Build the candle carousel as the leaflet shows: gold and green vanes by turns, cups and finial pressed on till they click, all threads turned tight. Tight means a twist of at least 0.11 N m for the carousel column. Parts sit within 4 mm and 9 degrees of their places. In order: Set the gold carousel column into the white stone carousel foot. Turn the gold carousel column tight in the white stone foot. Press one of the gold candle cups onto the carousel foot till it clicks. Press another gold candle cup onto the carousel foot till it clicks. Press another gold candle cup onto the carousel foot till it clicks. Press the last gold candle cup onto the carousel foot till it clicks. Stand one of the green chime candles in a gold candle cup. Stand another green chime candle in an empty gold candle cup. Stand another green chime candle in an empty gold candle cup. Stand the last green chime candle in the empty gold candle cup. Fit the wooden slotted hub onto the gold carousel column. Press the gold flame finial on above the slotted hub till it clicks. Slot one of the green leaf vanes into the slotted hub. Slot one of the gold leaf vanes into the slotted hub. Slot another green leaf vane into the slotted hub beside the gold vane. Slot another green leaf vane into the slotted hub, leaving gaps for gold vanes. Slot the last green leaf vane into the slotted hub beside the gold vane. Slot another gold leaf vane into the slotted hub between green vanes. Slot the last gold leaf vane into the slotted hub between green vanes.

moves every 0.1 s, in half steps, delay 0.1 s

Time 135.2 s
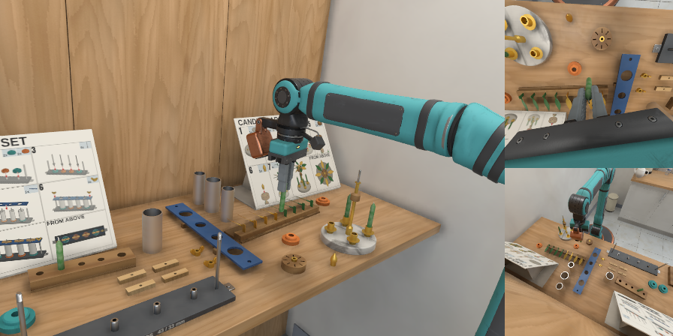C519 R529589478499600500444499417011

R626502549501486497500
R626504550501488497500
R622516548502488499500
R610532543502488499500
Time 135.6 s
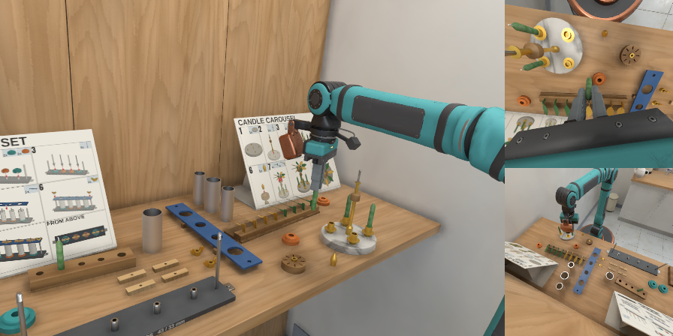C519 R551590487500600499451500413011

R577546528
R542548516
R514534506
R503516501
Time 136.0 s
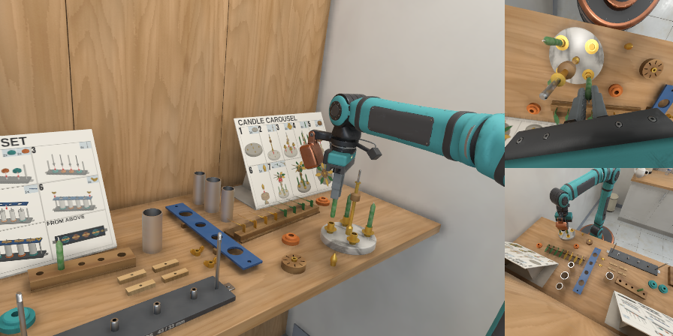C519 R563598492500600500455500411011

hold
R501498497
hold
hold
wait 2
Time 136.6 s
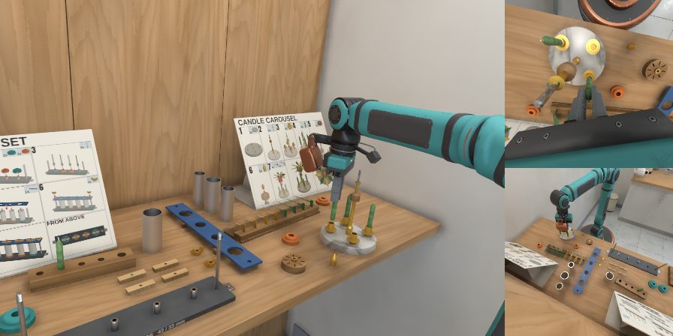C519 R563599492500600500455500411011

hold
hold
hold
R500498496
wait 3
R499500498
R499502498
R499506498501498502500
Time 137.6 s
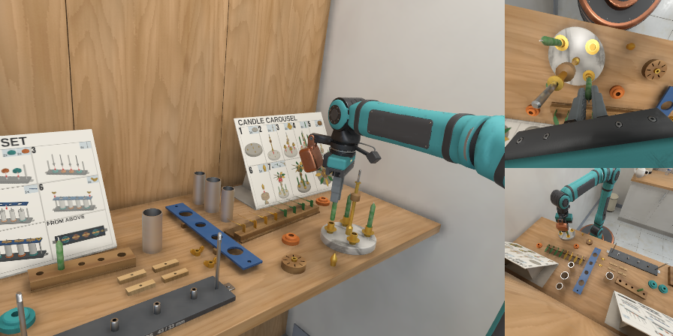C519 R563599491500600500455500411011

R499508498
R501510497
R502510499
R502512499
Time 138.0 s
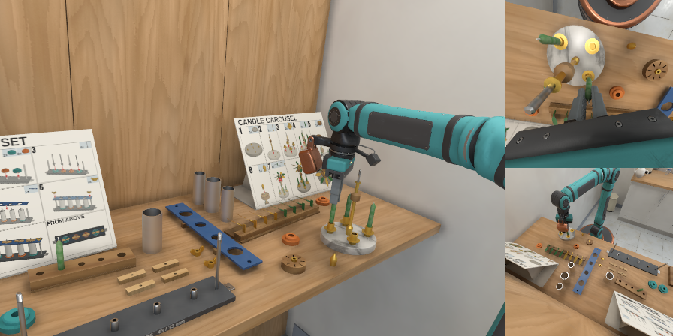C519 R563601491500600500455500410011

R502512499
R501512497
R501512497
R501510497
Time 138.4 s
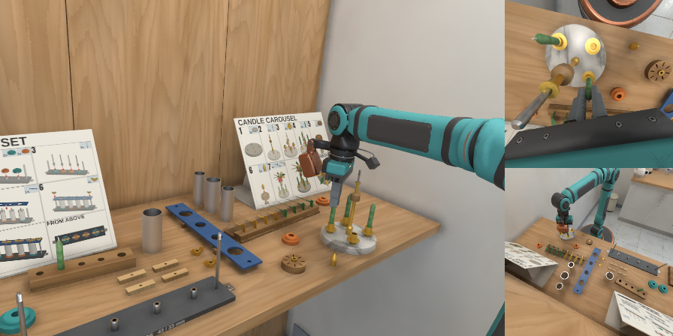C519 R563603492500600500455500410011

R499510498
R499508498
R499506498
hold
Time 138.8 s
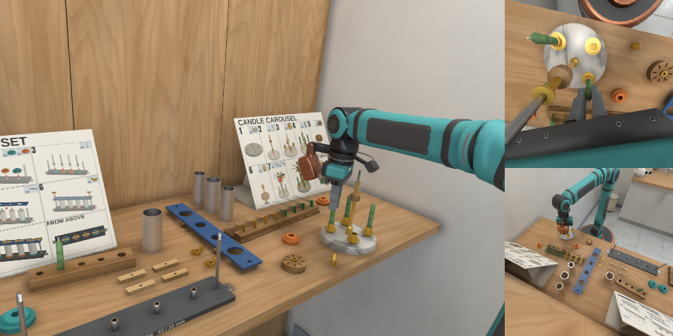C519 R563605492500600501455500410011

hold
R501498497
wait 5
R501498497500500500515
hold
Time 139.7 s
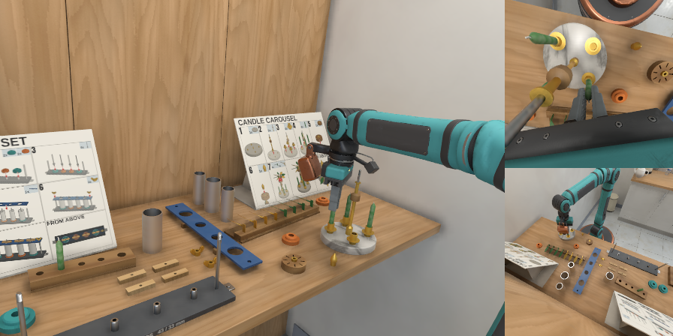C519 R563605492500600501455500410011

hold
hold
hold
hold
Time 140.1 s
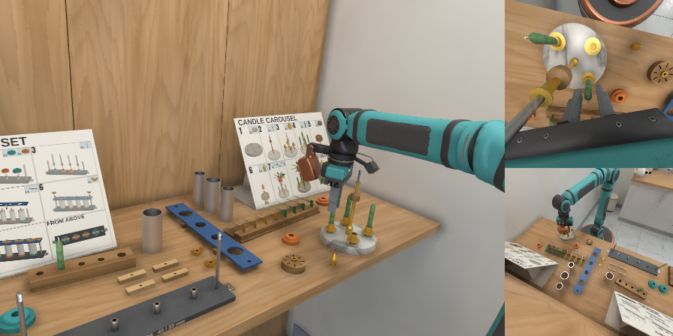C519 R563605491500600501456500410026

hold
hold
hold
hold
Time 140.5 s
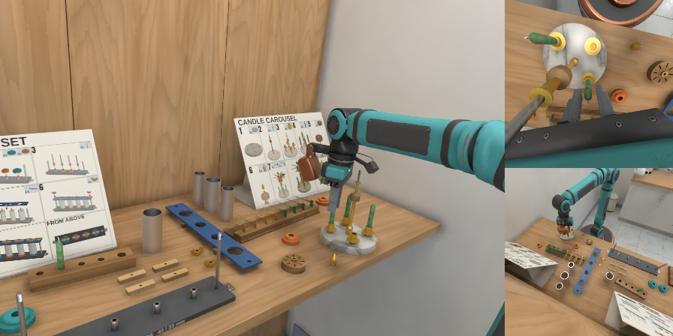C519 R563605491500600501455500410026

hold
R502478499
R502454499
R500414500
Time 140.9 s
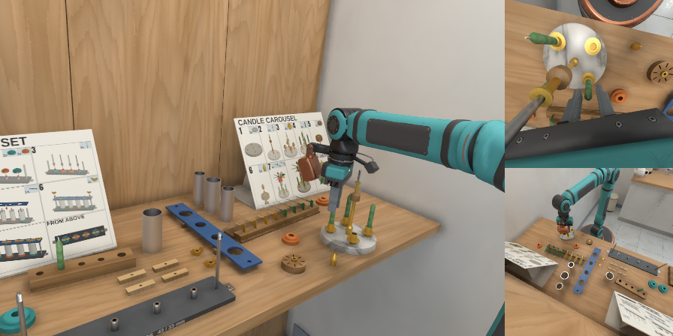C519 R563605491500600500455500410026

R499386498
R496368496
R489368492500498500500
R462382481500494500500
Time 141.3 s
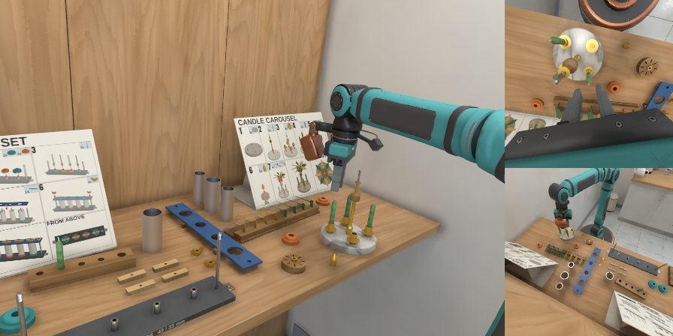C519 R563588492500600501456501410026

R433406468500488500500
R403446456500482500500
R386484449500478500500
R377510446498476501500
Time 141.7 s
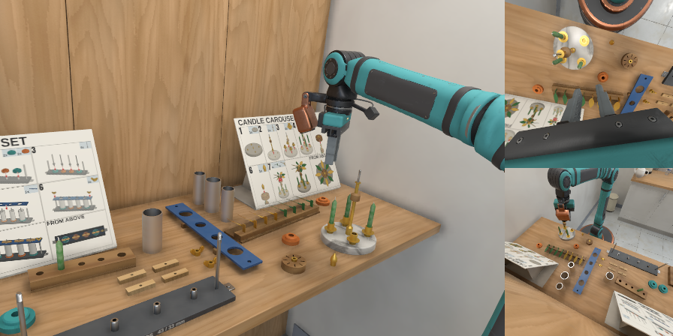C519 R553571487500600501461501408026

R375522443498476501500
R377526443498476501500
R376528443501476502500
R376528444501476502500
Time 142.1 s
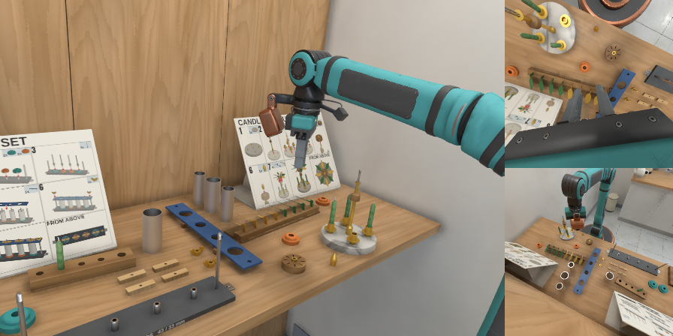C519 R532573478500600501474501403026

R377528444498474502500
R377526444498476502500
R376528444498476502500
R375528443500476502500
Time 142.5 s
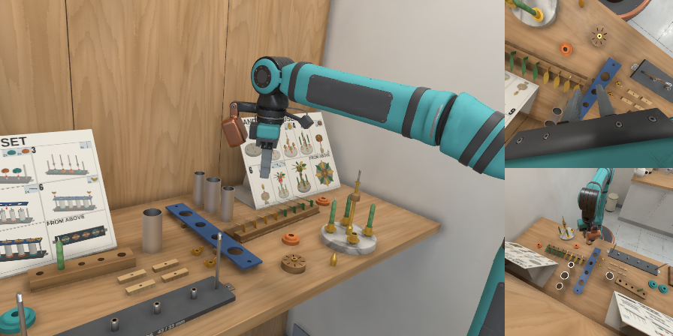C519 R510578469500600501489501401026

R375528443498476500500
R376528445498476500500
R376528444498476500500
R376528444500476502500
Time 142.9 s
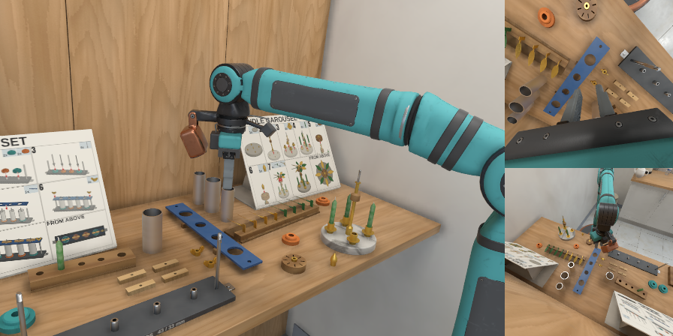C519 R489583460500600500503500400026

R377526445500476502500
R377526445500476502500
R376528446500476502500
R378528446500476502500
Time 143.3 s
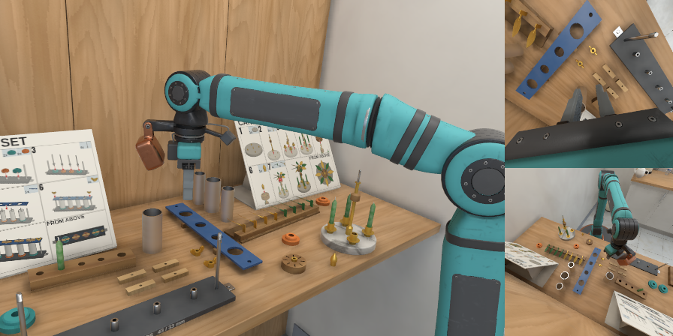C519 R467588450500600500518500402026

R379526447500476500500
R380526446498476500500
R379526445498476499500
R379526446497476501500
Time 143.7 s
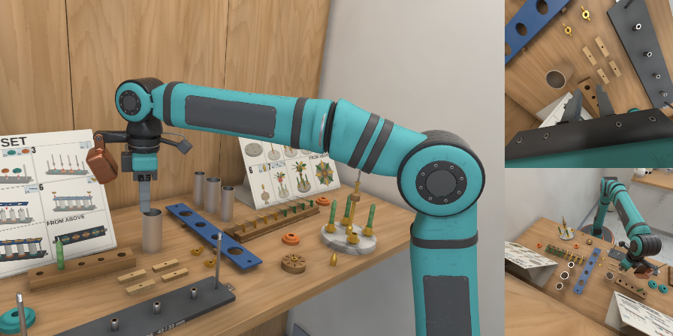C519 R445593441500600501532500405026

R381524447499476502500
R383524449499476502500
R389522450499478502500
R406520459499482502500
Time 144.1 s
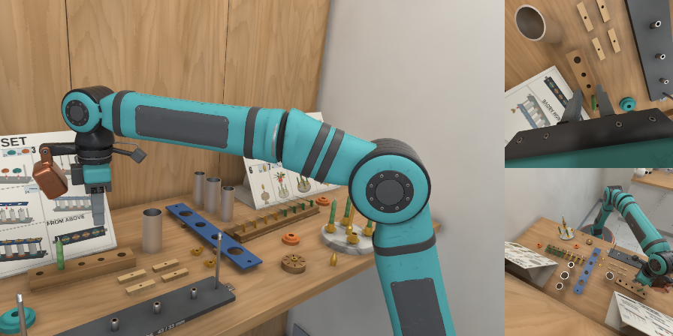C519 R424598432501600500545500411026

R429514467499486502500
R460506481
R484500492500496500500
hold
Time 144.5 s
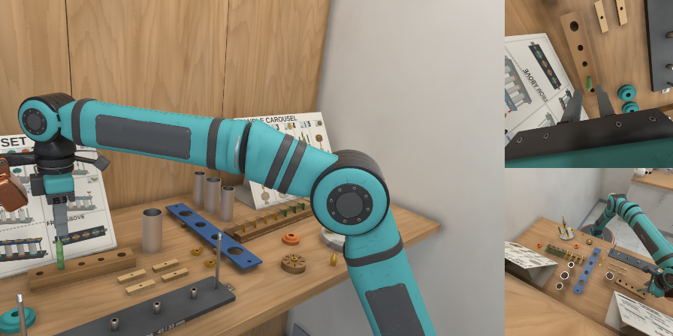C519 R410601425500600500554500416026

hold
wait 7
R506496502
hold
hold
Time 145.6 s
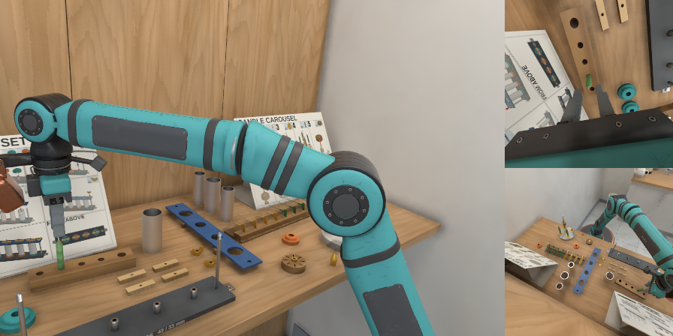C519 R409601425501600500554500416026

R502496501
R502496501
hold
R503498499
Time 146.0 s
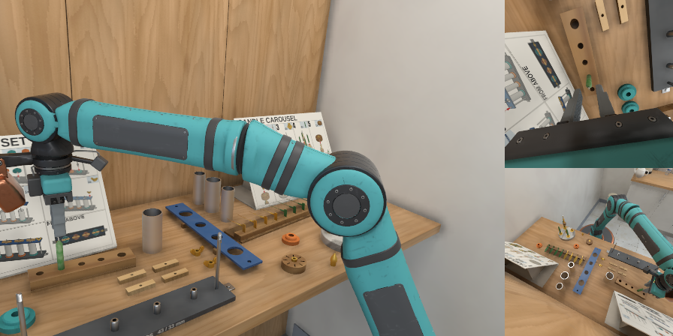C519 R409601426501600500554500416026

R501508498
R501522498
R500540500
R500552500
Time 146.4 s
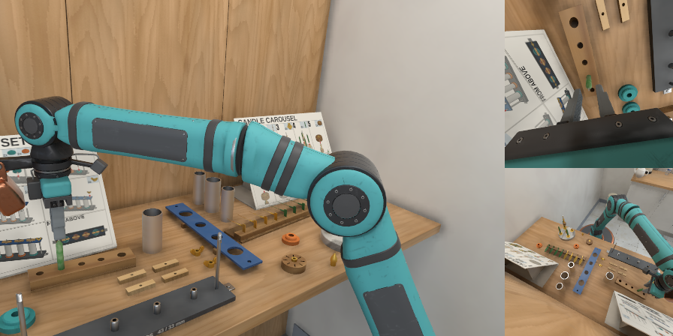C519 R409603425501600500554500416026

R503552499
R503540499
R504522500
hold
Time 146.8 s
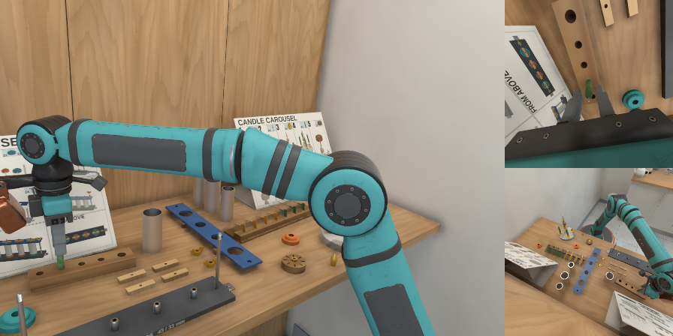C519 R409612425501600500554500416026

hold
hold
R503496499500500500482
hold
hold
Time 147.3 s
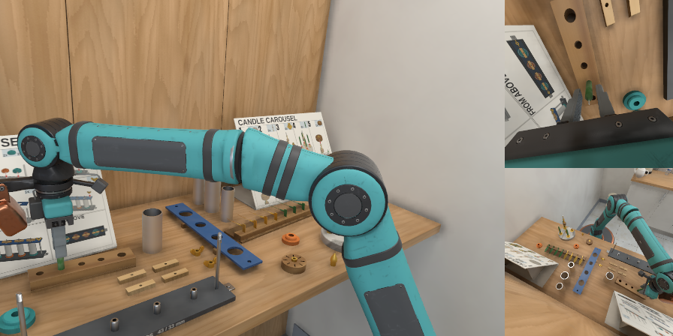C519 R409613425501600500554500416020

hold
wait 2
R502476501
R502450501
R506412502
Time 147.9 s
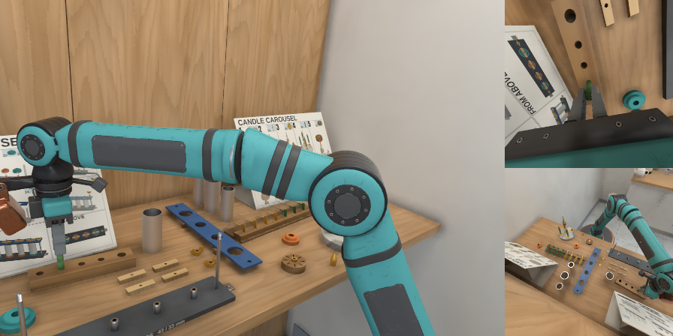C519 R409611425501600500554500416011

R515386503
R537378509499496502500
R564388519499494502500
R595420530500492500500
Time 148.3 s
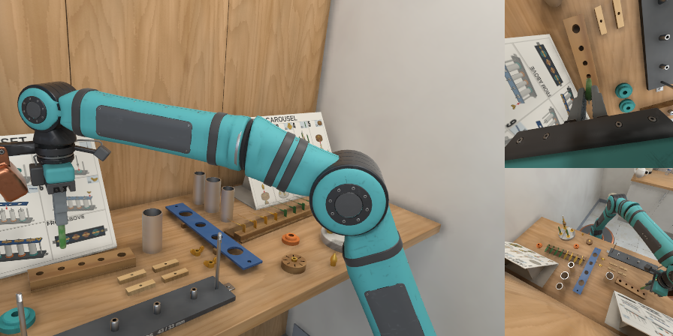C519 R412593426500600500555500416011

R619450538500490500500
R630478540500488500500
R635490541500488500500
R635496542500488500500
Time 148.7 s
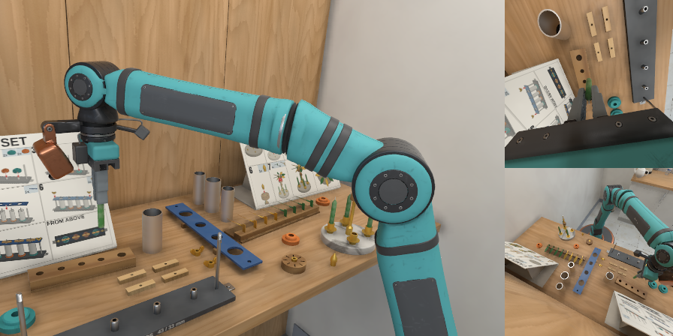C519 R432585433500600499560500420011

R634498542501488498500
R634500543501488498500
R635498541500488500500
R635498542500488500500
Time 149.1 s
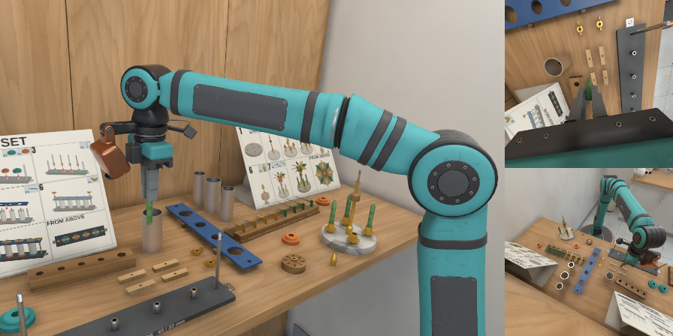C519 R455585440500600500566500425011

R636498543500488500500
R635498543501488499500
R634498542501488499500
R634498541500488500500
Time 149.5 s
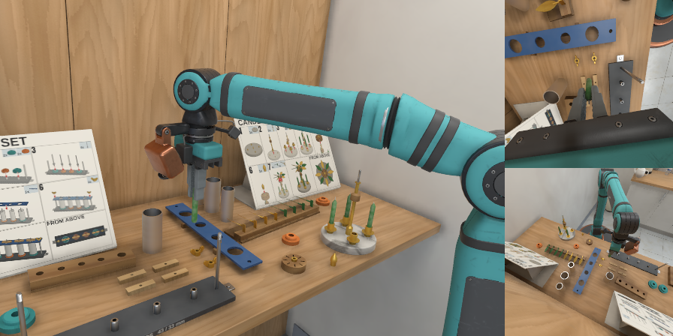C519 R478585447500600500571500430011

R635498542500488500500
R634498542500488500500
R634498541501488499500
R633500541502488499500
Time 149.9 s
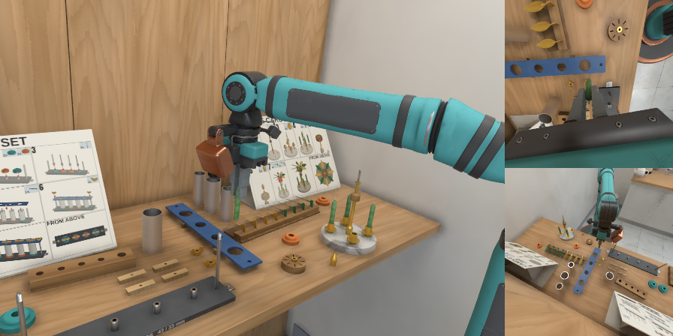C519 R501586455499600499576500435011

R634498542502488499500
R633498542502488499500
R634498543502488499500
R634498543502488499500
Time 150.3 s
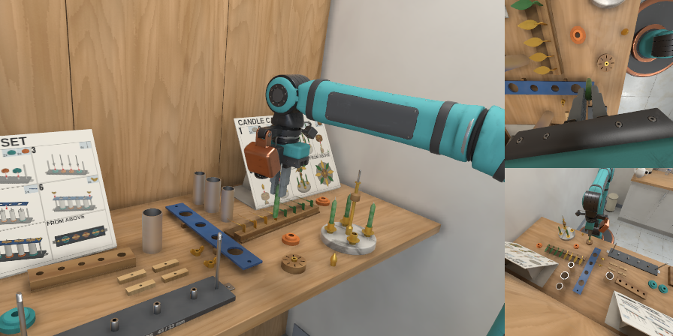C519 R524586462499600500581500441011

R633498542502488499500
R635498541501488497500
R635498541501488497500
R634498541501488497500
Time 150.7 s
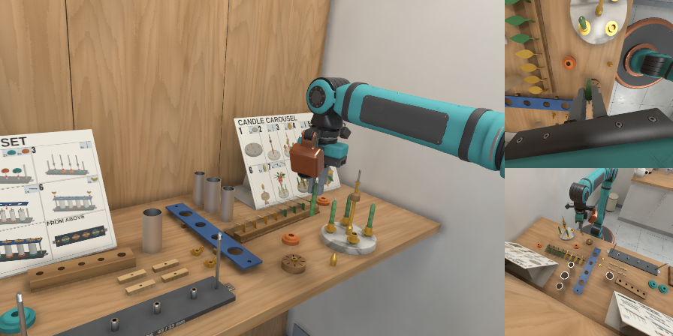C519 R547586469499600500585500447011

R631504542502488499500
R622526538502490499500
R605550533501492497500
R570566521501494497500
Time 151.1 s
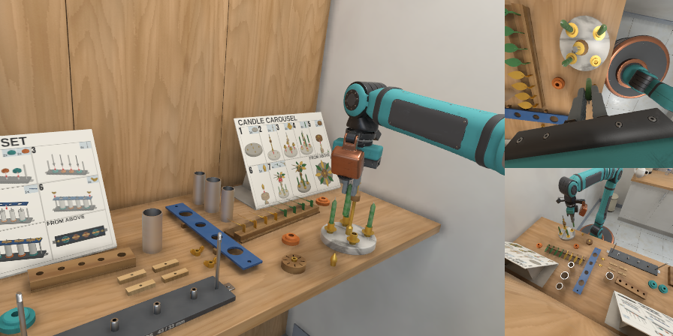C519 R569589476499600500589501453011

R536562513
R513540504
R504518500
hold
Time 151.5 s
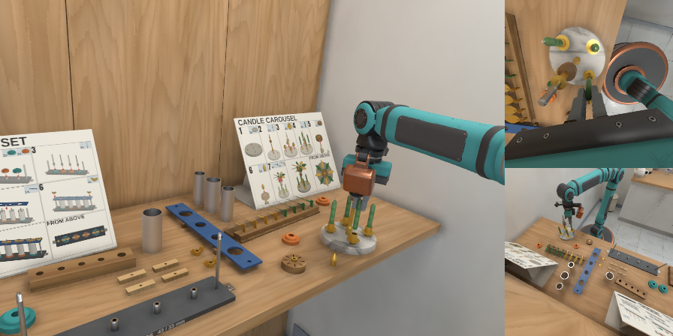C519 R576598479500600500590500455011

hold
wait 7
R499498498
hold
R499500498
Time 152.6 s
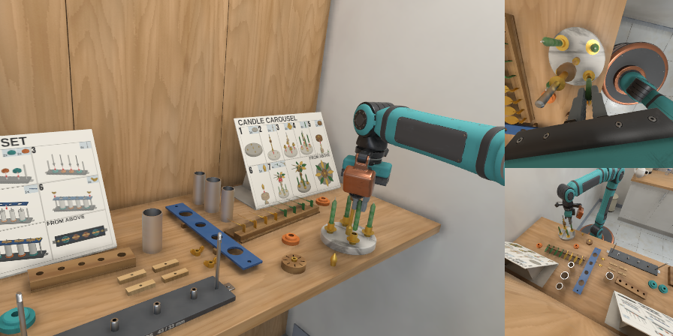C519 R576599478500600500589500455011

hold
hold
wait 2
R501502497
R502506499
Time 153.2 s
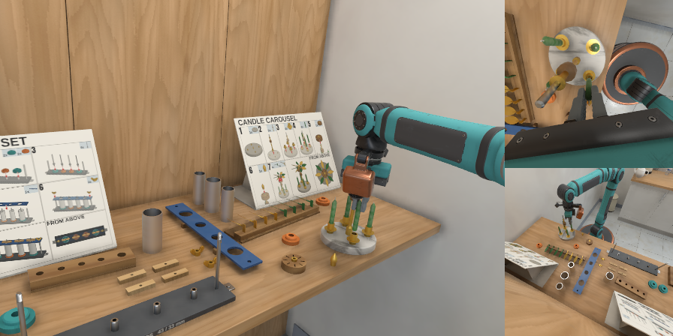C519 R576599478500600500589500455011

R502508499
R502510499
R502510499
R501512497
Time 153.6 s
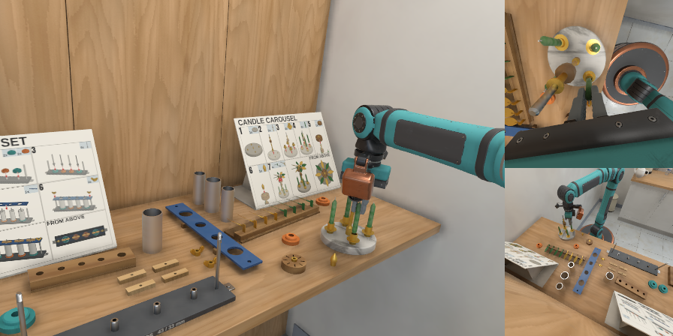C519 R576601478500600500589500455011

R501512497
R501512497
R502512499
R502512499
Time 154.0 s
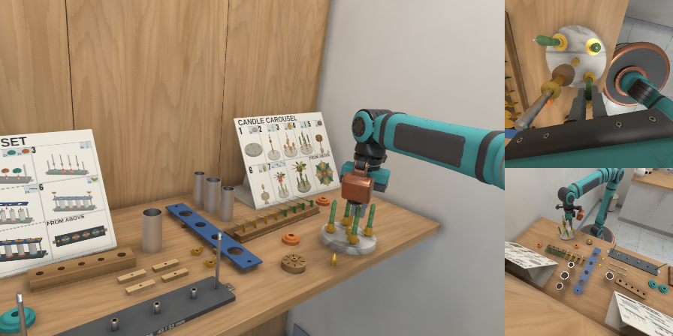C519 R576603478500600500589500455011

R502510499
R501508497
R501504497
hold
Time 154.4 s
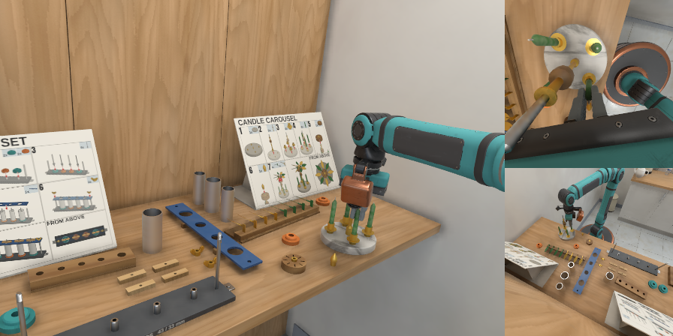C519 R576605478500600500589500455011

R502500499
hold
hold
R502498499500500500515
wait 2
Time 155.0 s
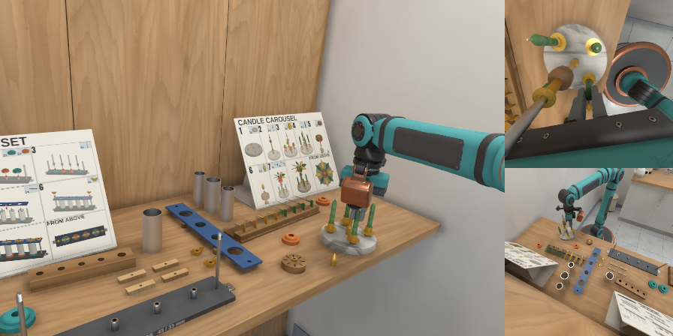C519 R576605478500600500589500455018

hold
R501498497
hold
hold
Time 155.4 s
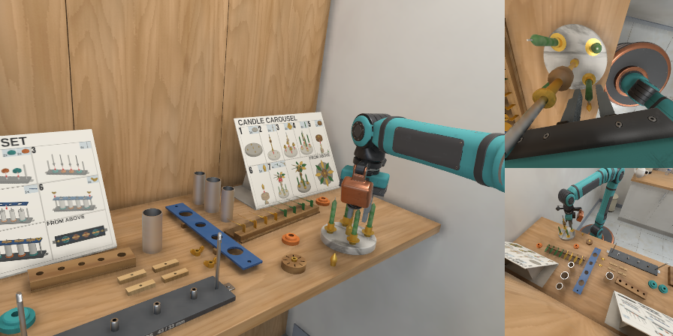C519 R576605478500600500589500455026

hold
hold
hold
hold
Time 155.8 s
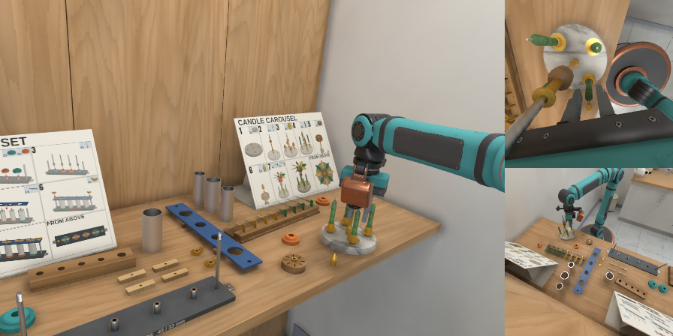C519 R576605478500600500589500455026

R502494499
R502478499
R502452499
R501414497
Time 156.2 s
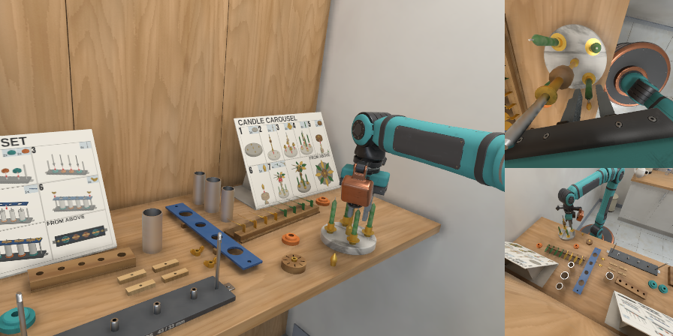C519 R576604478500600500589500455026

R501384497
R496366496
R487372491500502500511
R460420473500504500500
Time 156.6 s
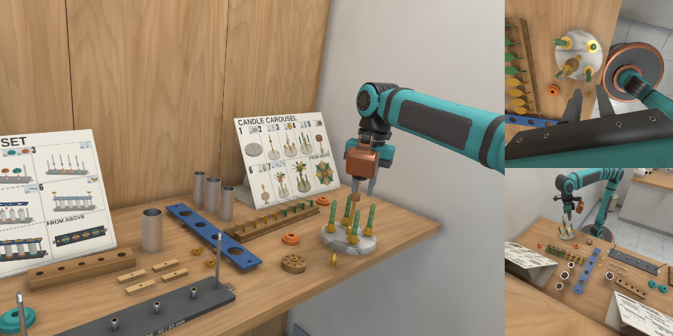C519 R575584478500600500589500455026

R433480455500506500516
R416542446500506500500
R415578445500506500509
R417596447498506501500
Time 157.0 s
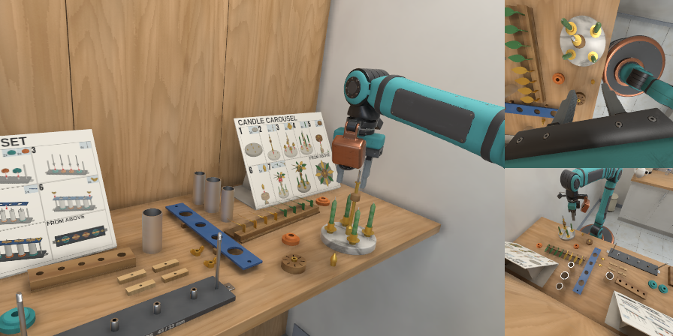C519 R564582471501600500588500452055

R418602447498508501508
R418602448
R419604447501506502509
R420602447501506502500
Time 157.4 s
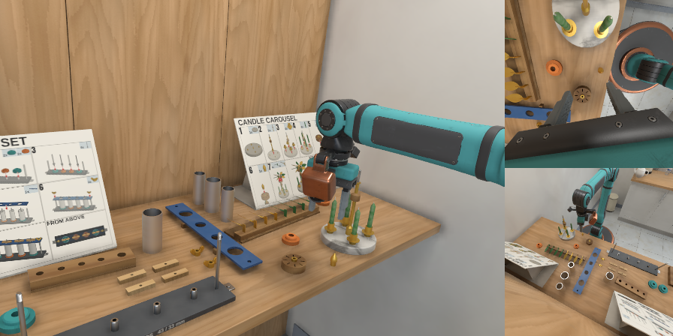C519 R550599463501600500586499449072

R422600449499506503504
R433584456499506503500
R451564467
R473536480
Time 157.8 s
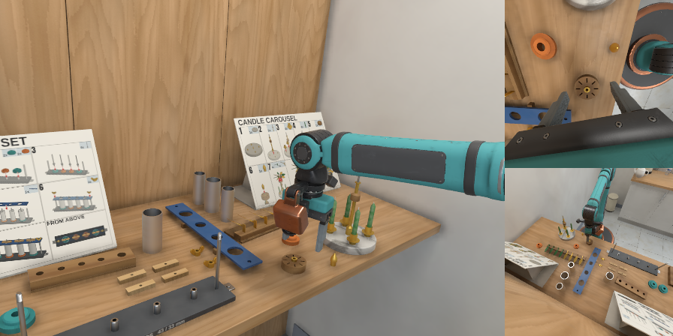C519 R537615455501600500584500446076

hold
hold
hold
hold
hold
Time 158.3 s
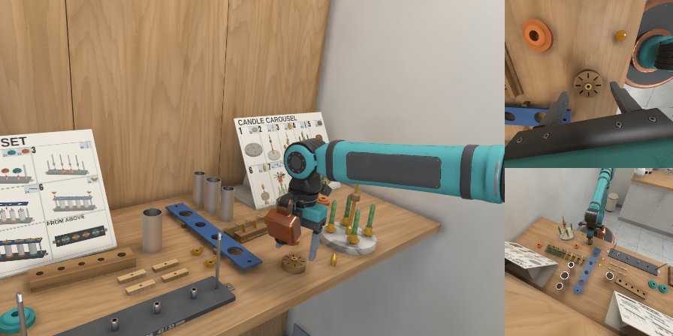C519 R535619453500600500584500445076

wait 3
R500516500
R501532502
R501546502
R503544501
